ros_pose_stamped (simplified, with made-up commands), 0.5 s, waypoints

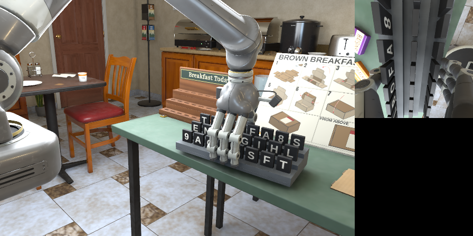R 575 -224 47, 8 1 -100, -100 -6 -8, 130, tips 0 -79 176, 30 74 178, 0 74 178, -30 74 178. Base. Camera -73 -571 340, 72 63 -29, 66 -75 1
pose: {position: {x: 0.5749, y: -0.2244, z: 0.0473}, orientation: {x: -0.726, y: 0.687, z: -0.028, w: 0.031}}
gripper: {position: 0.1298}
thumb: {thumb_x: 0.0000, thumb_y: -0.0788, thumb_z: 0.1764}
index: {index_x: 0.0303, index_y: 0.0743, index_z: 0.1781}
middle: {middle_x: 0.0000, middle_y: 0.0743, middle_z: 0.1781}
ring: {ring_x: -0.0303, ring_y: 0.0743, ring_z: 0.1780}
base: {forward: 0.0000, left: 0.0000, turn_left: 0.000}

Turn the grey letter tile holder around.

pose: {position: {x: 0.6026, y: -0.2258, z: 0.0387}, orientation: {x: -0.684, y: 0.728, z: -0.034, w: 0.035}}
gripper: {position: 0.1153}
thumb: {thumb_x: 0.0000, thumb_y: -0.0516, thumb_z: 0.1793}
index: {index_x: 0.0303, index_y: 0.0568, index_z: 0.1796}
middle: {middle_x: 0.0000, middle_y: 0.0568, middle_z: 0.1796}
ring: {ring_x: -0.0303, ring_y: 0.0568, ring_z: 0.1795}
